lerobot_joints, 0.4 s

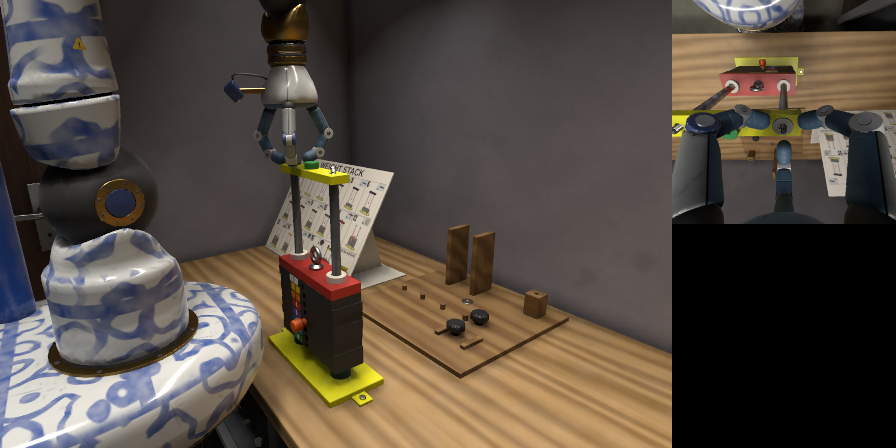R joints -13 -8 7 121 1 67 -40, 345 106 332, 0 0 -100, 51 86 0, 34, tips 0 -25 133, 22 13 133, -21 12 132. Torso joints 578. Base. Camera 31 -518 431, 51 81 -28, 84 -54 -3
{"j1.pos": -13.2, "j2.pos": -7.7, "j3.pos": 6.8, "j4.pos": 120.8, "j5.pos": 0.7, "j6.pos": 66.7, "j7.pos": -39.6, "grip.pos": 24, "thumb_x.pos": 0.0, "thumb_y.pos": -25.3, "thumb_z.pos": 133.0, "index_x.pos": 21.7, "index_y.pos": 12.5, "index_z.pos": 132.7, "middle_x.pos": -21.2, "middle_y.pos": 12.2, "middle_z.pos": 132.2, "t1.pos": 578.4, "forward.pos": 0.0, "left.pos": 0.0, "turn_left.pos": 0.0}

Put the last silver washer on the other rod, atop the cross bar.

{"j1.pos": -12.1, "j2.pos": -4.9, "j3.pos": 5.5, "j4.pos": 110.2, "j5.pos": 0.4, "j6.pos": 74.9, "j7.pos": -40.7, "grip.pos": 37, "thumb_x.pos": 0.0, "thumb_y.pos": -34.4, "thumb_z.pos": 135.0, "index_x.pos": 29.7, "index_y.pos": 16.5, "index_z.pos": 134.7, "middle_x.pos": -29.2, "middle_y.pos": 17.2, "middle_z.pos": 135.2, "t1.pos": 578.4, "forward.pos": 0.0, "left.pos": 0.0, "turn_left.pos": 0.0}
